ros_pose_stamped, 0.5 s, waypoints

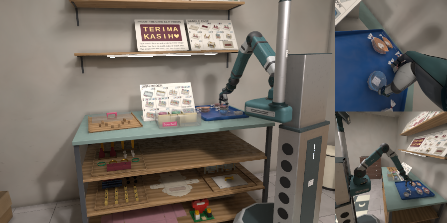R 645 -132 89, 3 -6 -100, 98 -18 5, 50, tips 15 2 125, 15 91 126, 6 43 74. Base. Camera -766 1222 466, 84 -49 -22, -51 -86 -3
pose: {position: {x: 0.6454, y: -0.1324, z: 0.0888}, orientation: {x: 0.767, y: 0.641, z: -0.007, w: 0.036}}
gripper: {position: 0.0498}
thumb: {thumb_x: 0.0149, thumb_y: 0.0023, thumb_z: 0.1246}
index: {index_x: 0.0147, index_y: 0.0909, index_z: 0.1258}
middle: {middle_x: 0.0057, middle_y: 0.0432, middle_z: 0.0744}
base: {forward: 0.0000, left: 0.0000, turn_left: 0.000}

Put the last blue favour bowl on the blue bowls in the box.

pose: {position: {x: 0.6419, y: -0.1293, z: 0.0398}, orientation: {x: 0.775, y: 0.632, z: -0.013, w: 0.012}}
gripper: {position: 0.0497}
thumb: {thumb_x: 0.0150, thumb_y: 0.0022, thumb_z: 0.1246}
index: {index_x: 0.0148, index_y: 0.0908, index_z: 0.1258}
middle: {middle_x: 0.0057, middle_y: 0.0433, middle_z: 0.0745}
